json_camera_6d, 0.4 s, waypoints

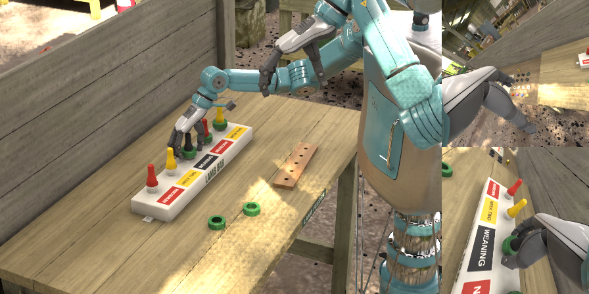R -93 10 2083, 3 87 50, -84 29 -46, 52, tips 15 13 124, 24 80 125, 6 80 126. L 140 -121 1360, 2 87 49, 97 -14 20, 96, tips 15 12 123, 21 -106 124, 4 -106 125. Base. Camera 1087, -2 -87 -48
{"right": {"position": [-0.093, 0.010, 2.083], "rotation": [0.539, 0.408, -0.737, -0.842, 0.290, -0.456], "gripper": 0.052, "thumb": [0.015, 0.013, 0.124], "index": [0.024, 0.080, 0.125], "middle": [0.006, 0.080, 0.126]}, "left": {"position": [0.140, -0.121, 1.360], "rotation": [-0.244, -0.468, 0.849, 0.970, -0.137, 0.203], "gripper": 0.096, "thumb": [0.015, 0.012, 0.123], "index": [0.021, -0.106, 0.124], "middle": [0.004, -0.106, 0.125]}, "base": [0.000, 0.000, 0.000]}

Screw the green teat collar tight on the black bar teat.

{"right": {"position": [-0.095, 0.009, 2.083], "rotation": [0.984, 0.067, -0.166, -0.178, 0.482, -0.858], "gripper": 0.052, "thumb": [0.016, 0.014, 0.124], "index": [0.024, 0.080, 0.125], "middle": [0.006, 0.080, 0.126]}, "left": {"position": [0.140, -0.120, 1.360], "rotation": [-0.244, -0.468, 0.849, 0.970, -0.138, 0.203], "gripper": 0.096, "thumb": [0.015, 0.012, 0.123], "index": [0.021, -0.106, 0.124], "middle": [0.004, -0.106, 0.125]}, "base": [0.000, 0.000, 0.000]}
